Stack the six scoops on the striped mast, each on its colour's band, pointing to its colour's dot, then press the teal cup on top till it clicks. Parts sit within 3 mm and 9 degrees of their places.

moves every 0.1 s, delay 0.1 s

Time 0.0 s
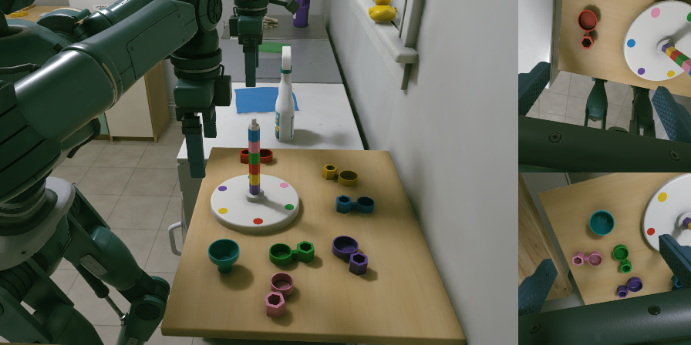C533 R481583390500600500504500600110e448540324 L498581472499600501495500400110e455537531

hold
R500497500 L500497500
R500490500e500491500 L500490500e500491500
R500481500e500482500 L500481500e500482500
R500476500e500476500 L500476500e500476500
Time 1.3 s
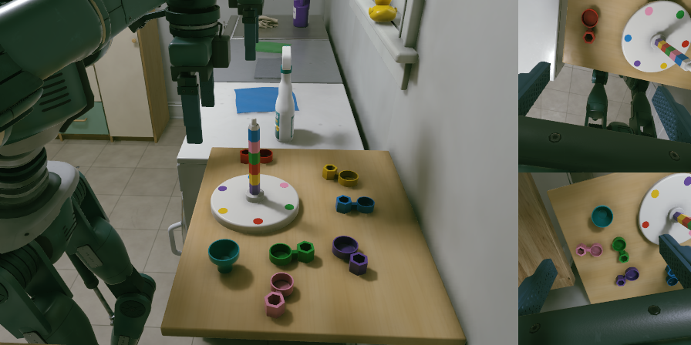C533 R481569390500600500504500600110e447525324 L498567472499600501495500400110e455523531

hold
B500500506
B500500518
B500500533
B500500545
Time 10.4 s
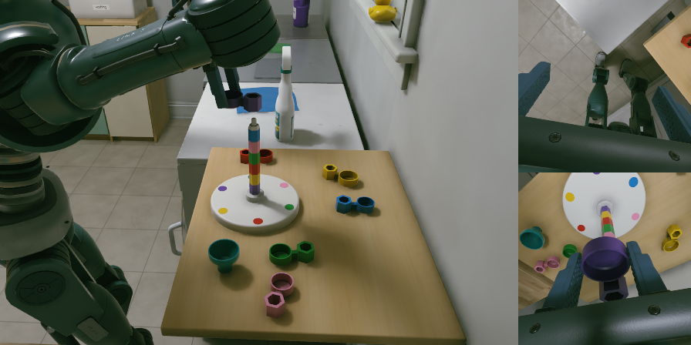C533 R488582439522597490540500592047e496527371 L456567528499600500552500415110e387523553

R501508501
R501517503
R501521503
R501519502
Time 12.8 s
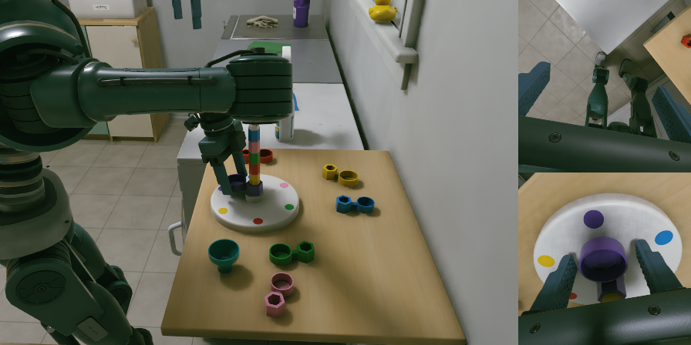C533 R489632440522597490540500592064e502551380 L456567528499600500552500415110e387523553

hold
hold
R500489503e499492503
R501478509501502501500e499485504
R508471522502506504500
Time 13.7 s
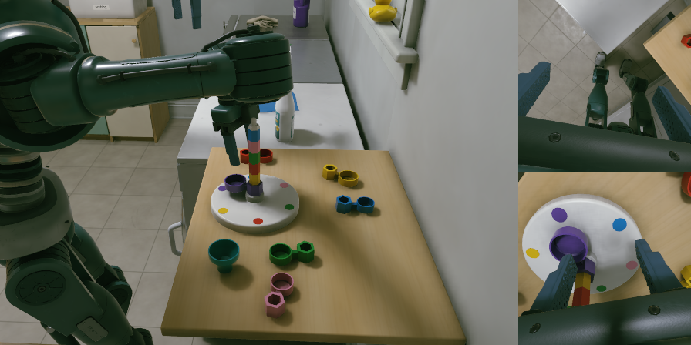C533 R498618455511599492556501583064e502546387 L456567528499600500552500415110e387523553

R557498518509520509500
R560503507509520508500
R561507501508519507500
R562511496508517505500
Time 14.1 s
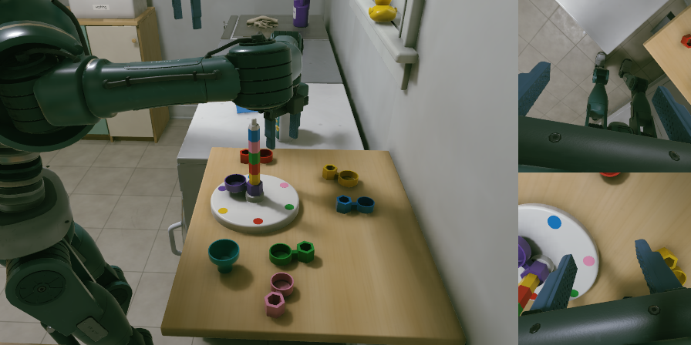C533 R522618461497600503577501563064e503551389 L456567528499600500552500415110e387523553

R560515493507515504500
R557519491505509502500
R551523491
R536524492
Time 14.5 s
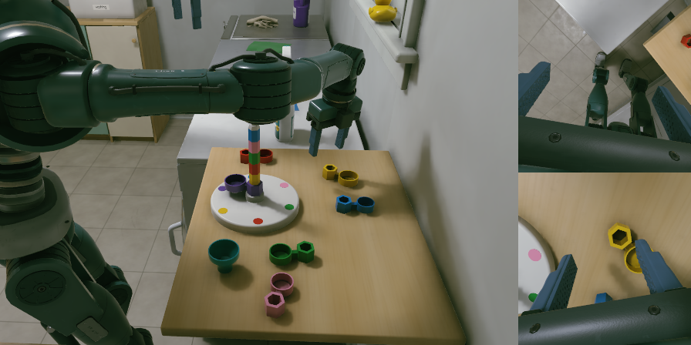C533 R543623459492599512587501549064e503557393 L456567528499600500552501415110e387523553

R520522495500500499500
R509514497
R503505499
hold
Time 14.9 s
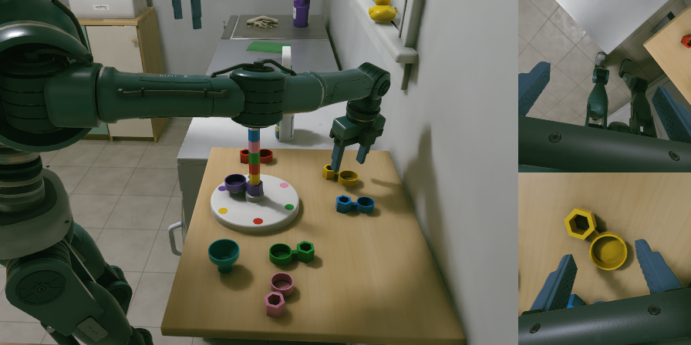C533 R554631457493599513587500549064e501563402 L456567528499600500552500415110e387523553

hold
R502509499
R502519499
R501524500
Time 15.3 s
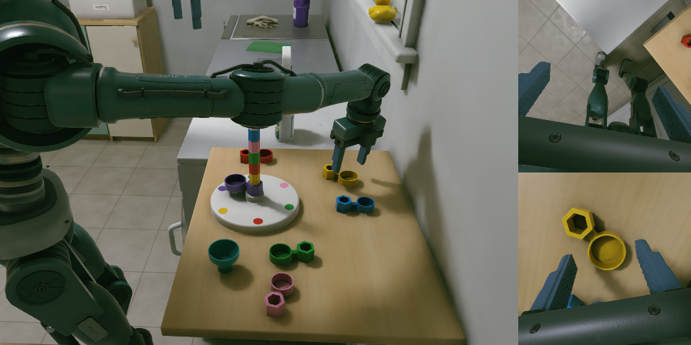C533 R554632457493599513587500549064e501564403 L456567528499600500552500415110e387523553

R500521501500501500500
R500513500
hold
hold
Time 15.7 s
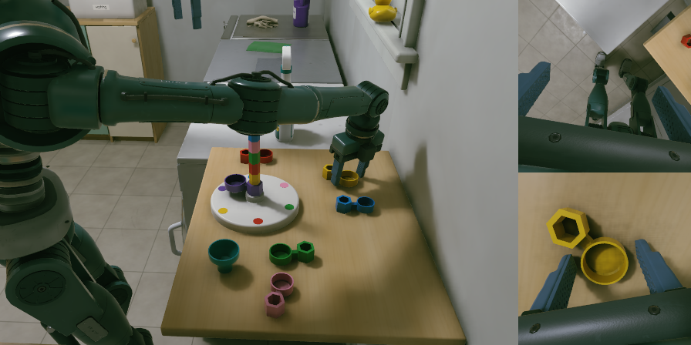C533 R554640457493599513588500548064e500568406 L456567528499600500552500415110e387523553

hold
R501499500500500500460
R501500500500500500460
R500500500500500500460
R500500500500500500460
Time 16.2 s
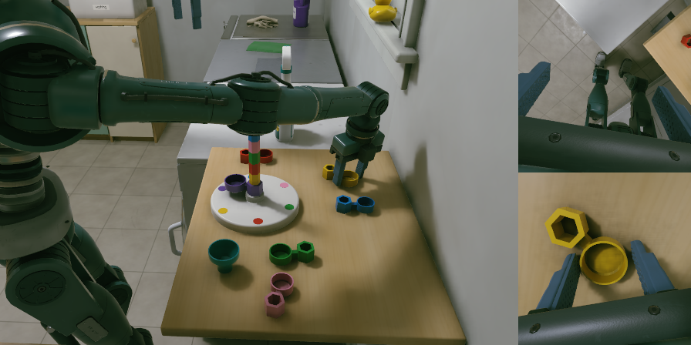C533 R554640457493599513588500548046e500568406 L456567528499600500552500415110e387523553

R500500500500500500490
R500500500500500500490
R500494500500500500490
R500484499
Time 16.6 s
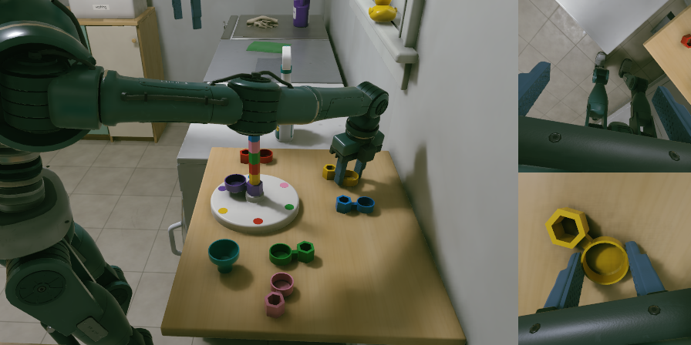C533 R554640457493599513588500548045e500568406 L456567528499600500552500415110e387523553

R498473499500505500500
R494466497499513500500
R490466496500517500500
R489473496500515501500
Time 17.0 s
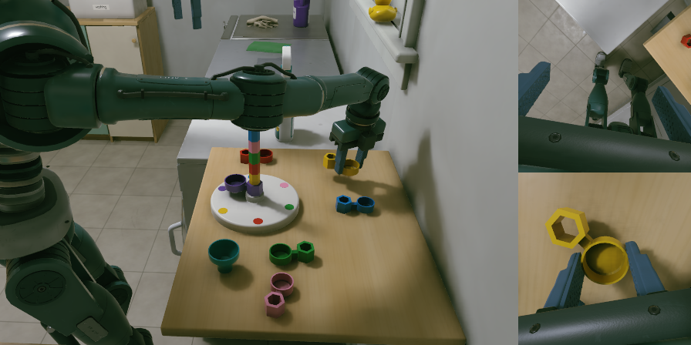C533 R554631456495599513591500540045e502562399 L456567528499600500552500415110e387523553

R491483496500510501500e502485483
hold
hold
R500500501
